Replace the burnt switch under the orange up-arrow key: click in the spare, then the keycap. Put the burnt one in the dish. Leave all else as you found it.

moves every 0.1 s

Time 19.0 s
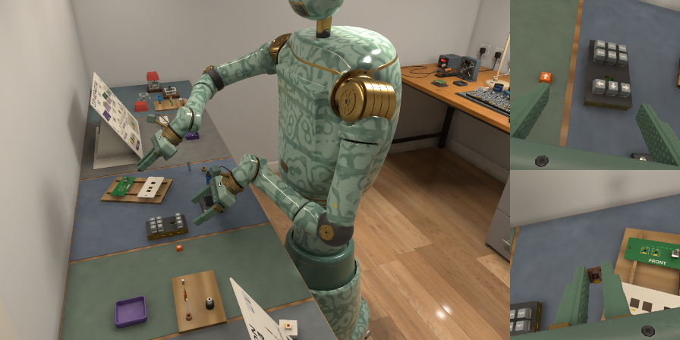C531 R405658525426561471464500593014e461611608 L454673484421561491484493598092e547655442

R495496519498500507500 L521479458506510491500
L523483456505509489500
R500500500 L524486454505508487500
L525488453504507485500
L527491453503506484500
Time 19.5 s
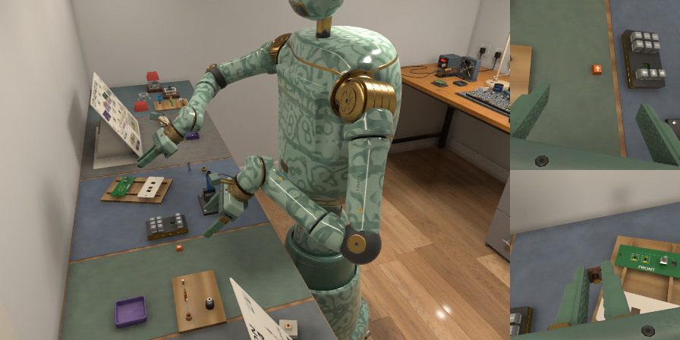C531 R404657528424558471464500593014e463611613 L464666463434575507496487599092e554644415

L529493454503506484500
L531495453502505483500
L532497453501505483500e520455463
L534500453500504483500e522456470
L535502454500504484500
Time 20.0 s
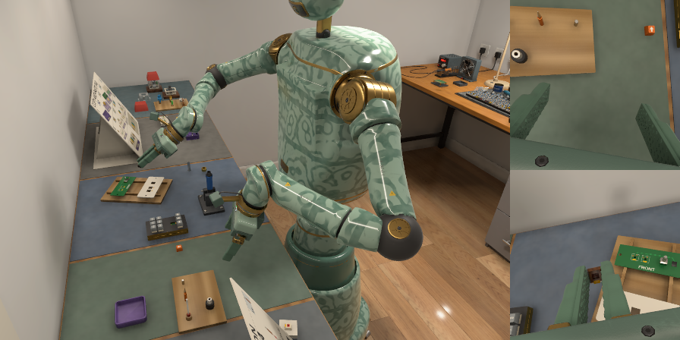C531 R404657528424558471464500593014e463611613 L480664439459590514501486599092e564621394

L536504455499503484500
L538506456498503485500
L540508458496502486500
L542511461496502487500
L543514465495502488500
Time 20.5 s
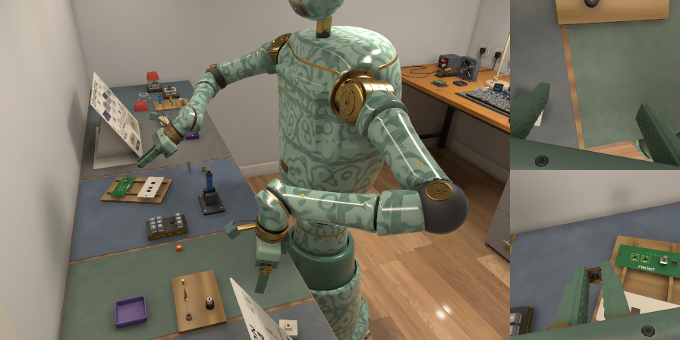C531 R404657528424558471464500593014e463611613 L501668415486599510504490599092e575599385

L544517469493502490500
L540517476493502492500
L533515483494502494500
L520509490496501497500
hold
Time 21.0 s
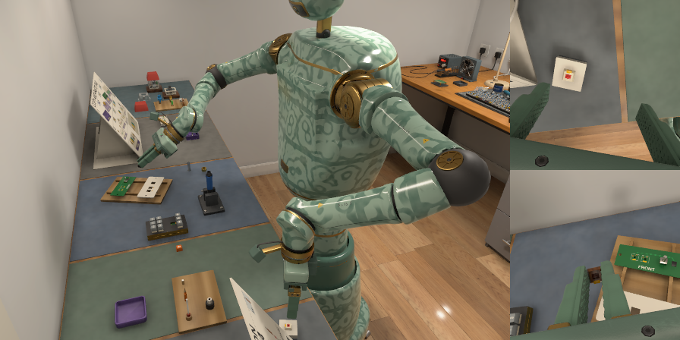C531 R404657528424558471464500593014e463611613 L517676405496600501506500600092e578583384

hold
hold
L500500501500500500460
L500500501500500500460
L500499500500500500460
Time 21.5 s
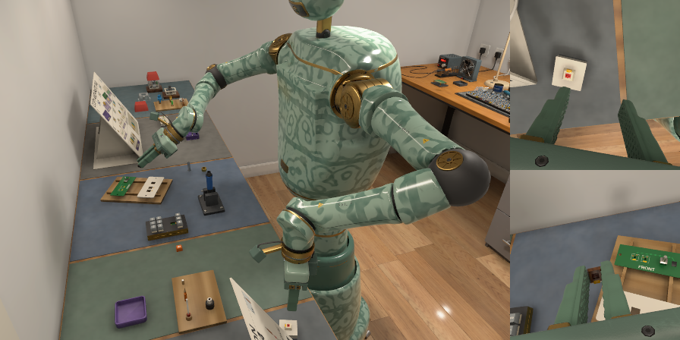C531 R404657528424558471464500593014e463611613 L517676405496600501506500600040e578583384

L500499500500500500476
hold
hold
L500504495
L499512485
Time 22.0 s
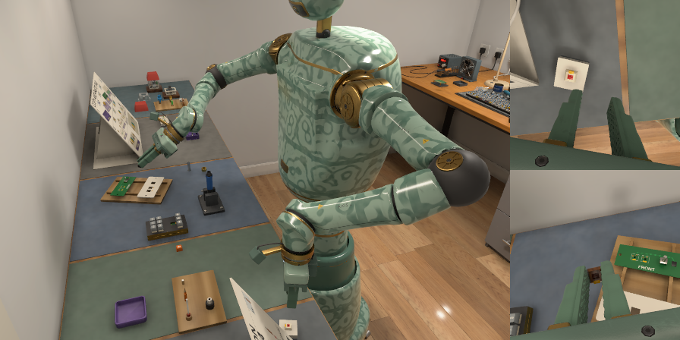C531 R404657528424558471464500593014e463611613 L517677403496600501506500600028e578584384

L498519480
L498522480500500501500
L499521485
L499519493
L500515498
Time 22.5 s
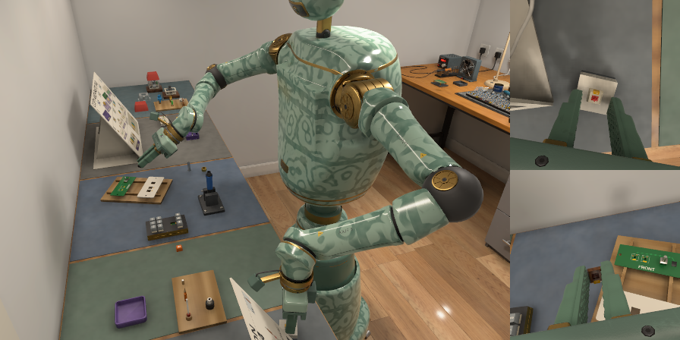C531 R404657528424558471464500593014e463611613 L516687396496600501506499600028e578592385

L500509500
L500504500
hold
hold
L500502500500500500472
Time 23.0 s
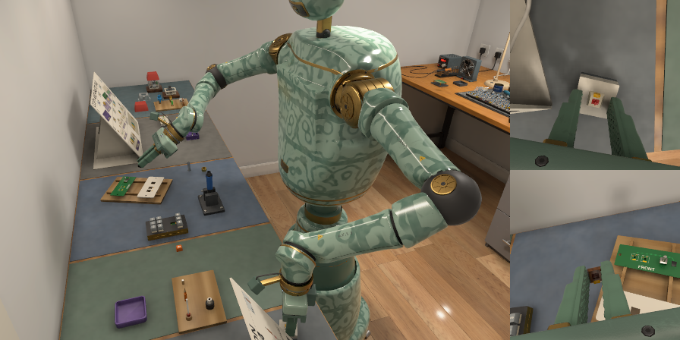C531 R404657528424558471464500593014e463611613 L516689396496600501506500600024e578594385

hold
hold
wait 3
L500500500
L500497500
L500492500
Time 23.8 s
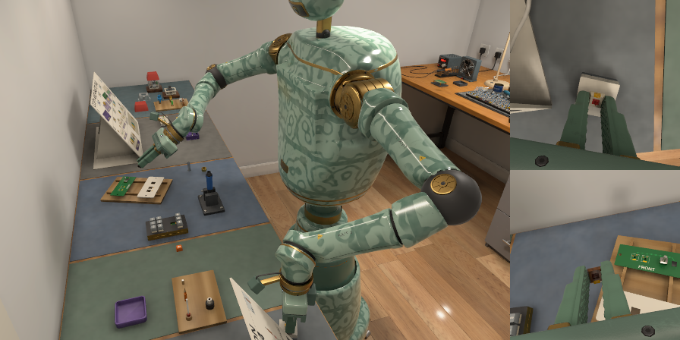C531 R404657528424558471464500593014e463611613 L516688396496600501506500600015e578594385

L500487500
L500483500
L498479502
L489477511502495501500
L479477523505489501500
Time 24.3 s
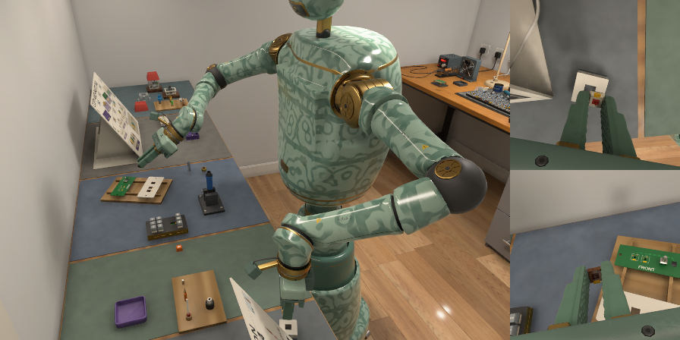C531 R404657528424558471464500593014e463611613 L513678399495600502501498600015e578587384

L471477531506484501500
L468477535506483501500
L466478537506483500500
L465480537506482499500
L464483538506482498500
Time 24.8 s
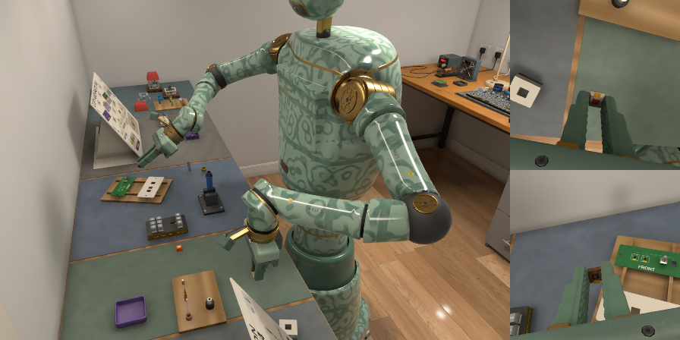C531 R404657528424558471464500593014e463611613 L496667418493599511470488595015e570605387

L464485539505482497500
L464488539504482495500
L464490539504482495500
L464492539503482495500
L464494540502482494500
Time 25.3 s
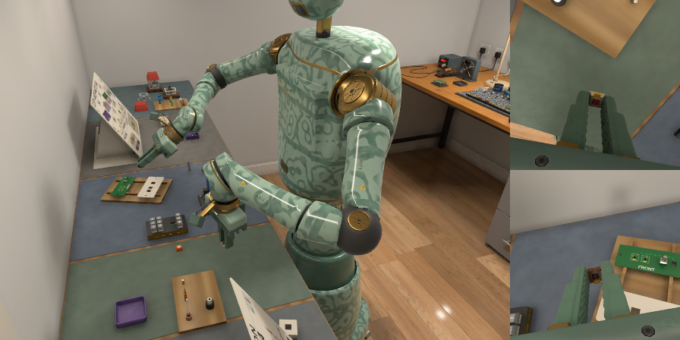C531 R404657528424558471464500593014e463611613 L477662438498599516441486580015e544618394

L464497540501482493500
L465500539500483494500
L469502534499485495500e457504526
L475503528499484496500e467503524
L486502517499470495500e481498512
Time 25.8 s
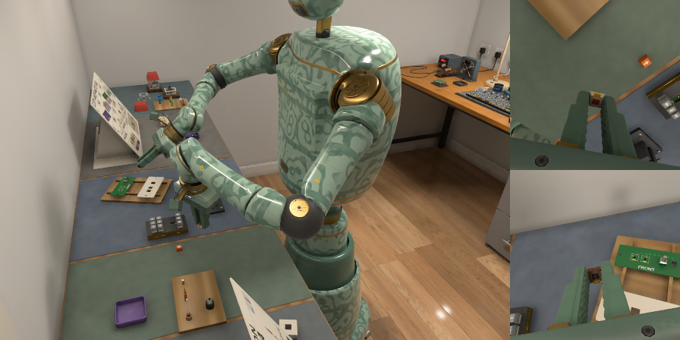C531 R404657528424558471464500593014e463611613 L462662456505599515418495558015e520619406

L495500506498455493500e492493501
L500500500498447492500e498491495
L501499499498445492500
L501500500498445492500
L501499500498445492500
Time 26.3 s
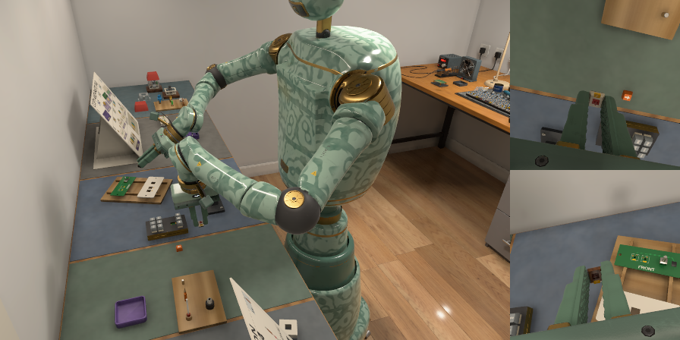C531 R404657528424558471464500593014e463611613 L462662457504599515406509467015e517615405

L500500499498445491500e498492497
L500500500498445491500
L500499501498445492500
L499499502498448492500
L490502511498462493500
